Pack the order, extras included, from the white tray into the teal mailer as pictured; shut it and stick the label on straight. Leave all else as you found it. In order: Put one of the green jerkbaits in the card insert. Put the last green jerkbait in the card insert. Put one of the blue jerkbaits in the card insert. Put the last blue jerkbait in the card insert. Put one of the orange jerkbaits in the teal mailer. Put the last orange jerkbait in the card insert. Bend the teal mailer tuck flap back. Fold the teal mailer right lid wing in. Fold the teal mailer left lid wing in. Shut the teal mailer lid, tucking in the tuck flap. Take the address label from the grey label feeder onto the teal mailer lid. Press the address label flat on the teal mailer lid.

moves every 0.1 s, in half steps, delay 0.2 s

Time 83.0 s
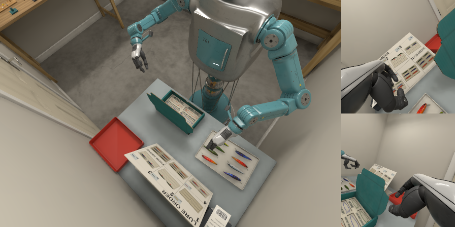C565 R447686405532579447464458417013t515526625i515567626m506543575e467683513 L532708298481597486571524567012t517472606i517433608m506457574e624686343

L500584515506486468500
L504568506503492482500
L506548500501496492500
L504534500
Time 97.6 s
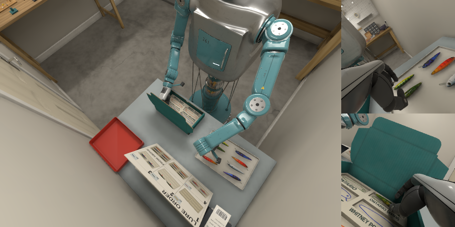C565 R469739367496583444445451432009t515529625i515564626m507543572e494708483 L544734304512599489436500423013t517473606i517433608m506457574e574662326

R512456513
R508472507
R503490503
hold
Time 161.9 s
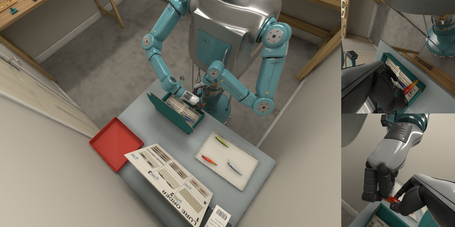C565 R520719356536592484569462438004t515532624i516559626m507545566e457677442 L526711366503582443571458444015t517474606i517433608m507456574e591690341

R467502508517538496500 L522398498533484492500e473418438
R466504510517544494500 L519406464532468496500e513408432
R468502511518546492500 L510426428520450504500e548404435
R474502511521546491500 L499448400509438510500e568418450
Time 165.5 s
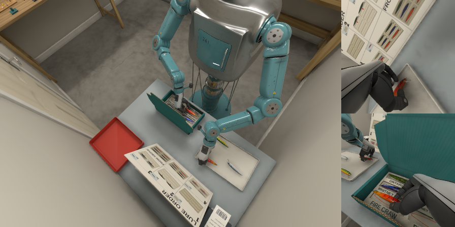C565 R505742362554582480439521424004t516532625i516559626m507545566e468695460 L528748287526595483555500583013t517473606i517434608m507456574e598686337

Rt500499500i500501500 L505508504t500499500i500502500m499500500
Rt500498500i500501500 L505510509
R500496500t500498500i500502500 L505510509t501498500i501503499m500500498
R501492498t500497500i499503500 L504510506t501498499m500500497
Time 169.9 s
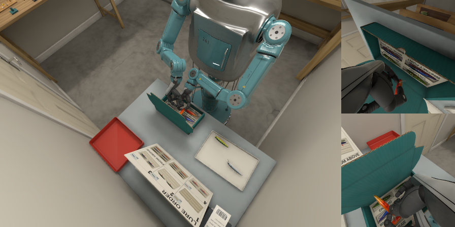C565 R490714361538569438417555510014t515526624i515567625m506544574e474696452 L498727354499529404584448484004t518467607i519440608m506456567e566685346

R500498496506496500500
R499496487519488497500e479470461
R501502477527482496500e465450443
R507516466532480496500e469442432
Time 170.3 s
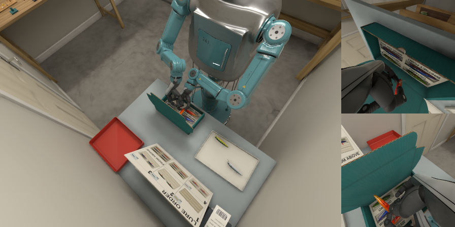C565 R491714360541572444417555510014t515526624i515567625m506544574e472694448 L498727354499529404584448484004t518467606i519440608m506456567e566685346

R513528467529484497500e482448437
R518532471519490497500e499466454
R517530479510494497500e509486473
R513522488
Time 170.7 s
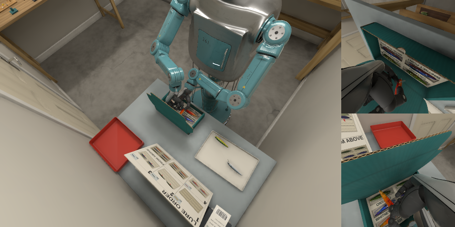C565 R493719354548580464418555512014t515526624i515567625m506544574e468683436 L498727354499529404584448484004t518467606i519440608m506456567e566685346

R509514495t500506500i500496500
hold
Rt500506500i500496500
Rt500505500i500496500
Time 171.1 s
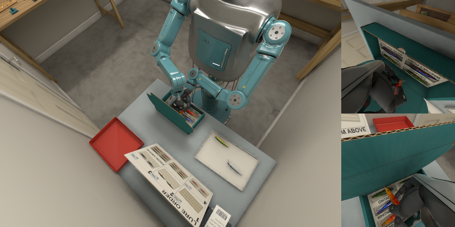C565 R496723352549580466418556512009t515530625i515565625m506544574e470683434 L498727354499529404584448484004t518467606i519440608m506456567e566685346

Rt500504500i500496500
Rt500505500i500497500
Rt500503499i500497499m500500499
Rt501505498i501495498m500500497
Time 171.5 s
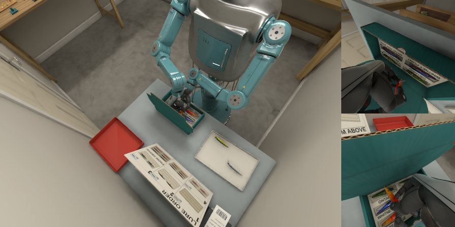C565 R495723352549580466418556512004t515534625i515562626m506544574e470683434 L498727354499529404584448484004t518467606i519440608m506456567e566685346

Rt500504498
Rt500507498i501493498m500500497
Rm500500497
Rm500500497
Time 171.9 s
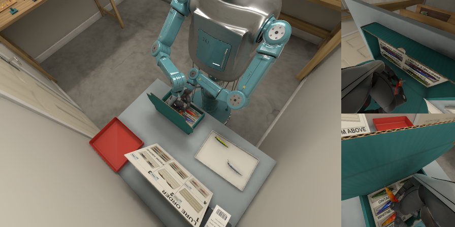C565 R495723352549580466418556512004t515534624i516562625m506544572e470684434 L498727354499529404584448484004t518467606i519440608m506456567e566685346

hold
Ri501494499m500500497
hold
hold
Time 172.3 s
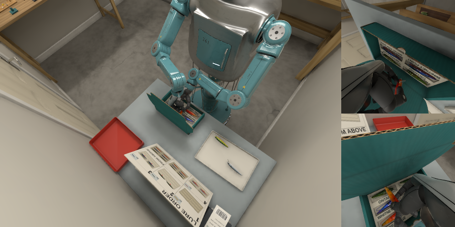C565 R495723352549580466418556512004t515534624i515562625m506544569e470684434 L498727354499529404584448484004t518467606i519440608m506456567e566685346

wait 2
Lt500499499i500501499
Lt500499500i500501500
Lt500501500i500499500
Lt500502500i500498500
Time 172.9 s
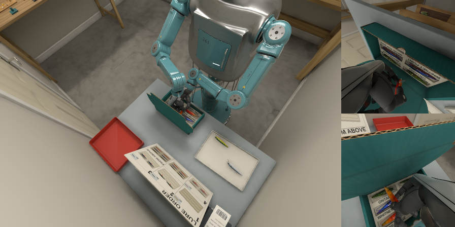C565 R495723352549580466418556512004t515534624i516562626m506544567e470684434 L498727354499529404584448484004t518467606i519440608m506456567e566685346

Lt500503500i500497500
Lt500504500i500497500
Lt499505501i499494500m500500502
Lt500504500m500500504
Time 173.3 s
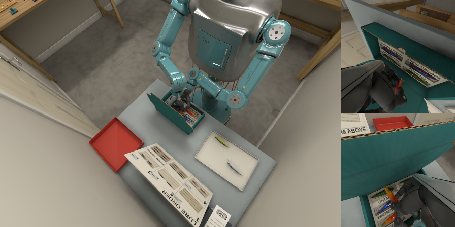C565 R495723352549580466418556512003t515534624i516562626m506544567e470684434 L498727354499529404584448484007t518469606i519438608m506456567e566685346

Lm500500505
Lt500501500m500500504
L500498504m500500503
L500496515
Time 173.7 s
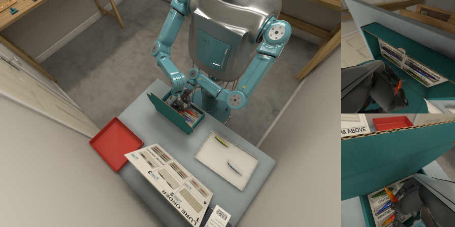C565 R495723352549580466418556512003t515534624i516562626m506544567e470684434 L498727354499529404584448484014t517474606i518432608m506457572e566685346

L501492530
L502488544m500500501
R500496500499498502500 L504484549502498501500
R500486504501496503500 L510482549506498502500
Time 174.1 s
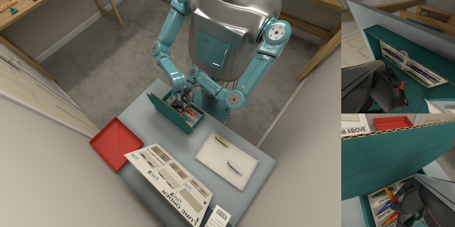C565 R495723352549580466418556512003t515534624i516562626m506544567e470684434 L498726359499529404584448484015t517474607i518432608m506457574e564686349

R499472508500492504500e483484500 L531482536520498504500
R500452511497486507500t502506499i501493498m500500499e464464498 L556484510540496508500
R500452511497484507500e462458498 L551490492536494508500
R500474506e479474498 L525496493517496505500
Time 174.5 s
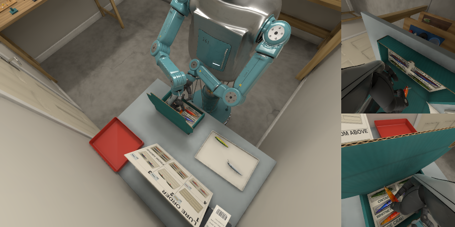C565 R495718354549581468416554508003t515534624i516562626m506544567e466680434 L503723368499539408585452479015t517474607i518432608m506457574e568688348

hold
R499500502
hold
R499500504502498501500 L507498494501500498500t500499500i500501500
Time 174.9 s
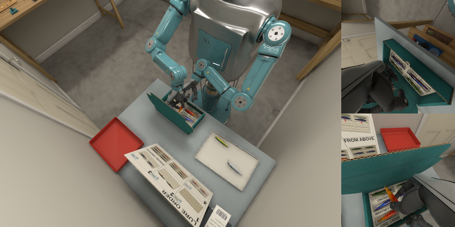C565 R495714355548582470414551502004t516534625i516561626m506544566e464676434 L508722367500551414587458475015t517474607i518432608m506457574e572688346

R493502512503494503500e486492507 L518492483507496499500
R483502526504490506500e470480516 L535488471516490498500
R472502543505482509500e460478529 L556486462527482496500
R462502562509472515500e457480543 L571484462540472497500
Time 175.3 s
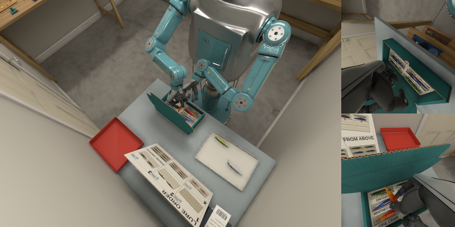C565 R494714357548583472413550500004t516534625i516561626m506544566e461674435 L511721365502554416588458476014t517473607i518433608m506457574e576687343

R454504581514462519500e452478554 L574484472552458499500
R459504580517454522500 L560472468554448505500
R477502562521446523500 L533450451552442510500e555480475
R498502538525442523500 L511430429550440516500
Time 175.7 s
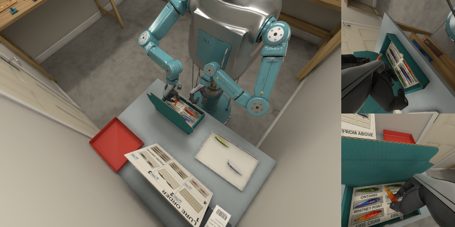C565 R486715372542590489410540484004t516534625i516561626m506544566e451670446 L526719359520578440592464485013t517473607i518433608m506457574e593686337

R513506516529440520500 L503418413549442524500
R521508502529442520500 L506418405544448535500
R520508493527442524500 L518424402539456548500
R518514492523446524500 L532438405533466557500
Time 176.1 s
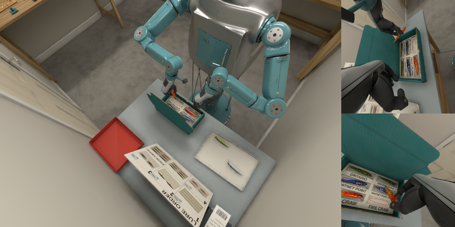C565 R485716380525595521418532452004t516534625i516561626m506544566e451665440 L529704345523596483597479515013t517473607i518433608m506457574e606679331

R516524492516456524500e524486458 L543458416524476557500
R514536493511464522500t500506498 L546474428519482555500
R509544495507476514500 L544484438512488550500
R503550499504488506500 L538490449508492544500
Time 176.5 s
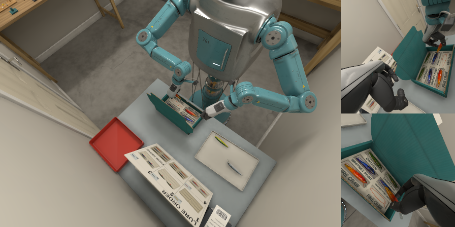C565 R488720379496592539434527430004t516534625i516561626m506544566e456662431 L535692327485599507593511536013t517473607i518433608m506457574e637669336

R500540500 L528496462504494534500
R500524500 L521500474502496522500e531496530
R500512500 L512500487500498511500
hold
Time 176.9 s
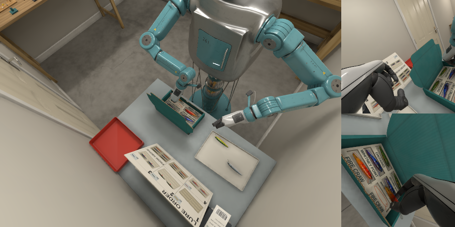C565 R488729379489590541439526425004t516534625i516561626m506544566e458666430 L541690318457590511584535542013t517473607i518433608m506457574e650664345

R500500500 L500502500
hold
R500498500499500502500
Lt501502504i499496506
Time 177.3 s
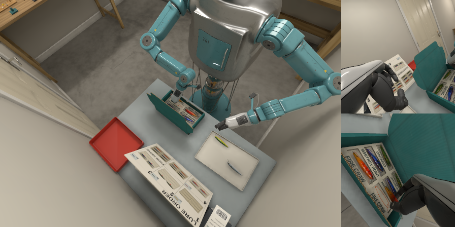C565 R488730379489591541439526425004t516534625i516561626m506544566e458666431 L541690316454588511583537542013t517473607i518433608m506457574e651664345

Lt501510513i497484515
L500500500t501523517i497470516
Lt499532513i499467509
Lt498527505
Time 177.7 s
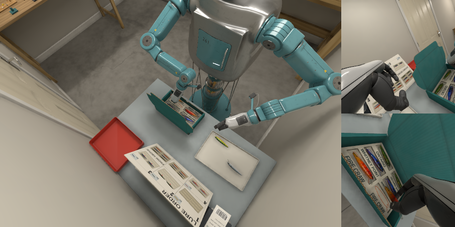C565 R488730379488591541439526425004t516534625i516561626m506544566e458666430 L542690316455588511583537542031t518483618i515417623m506457574e651664345

Lt499518500
Lt498508498
Li500499500
R500502500 Lt499495501i500507502
